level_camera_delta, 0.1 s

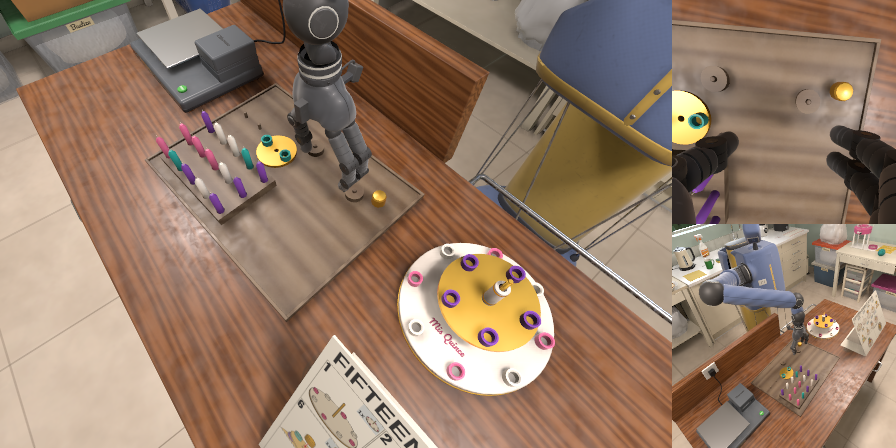R -18 477 414, 2 100 -2, 70 -3 -71, 95, tips 0 -60 177, 15 58 178, -15 58 178. Camera 594, 0 86 50, 100 0 0

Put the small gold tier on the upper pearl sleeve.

R463513535501500501500t500500500i500500500m500500500
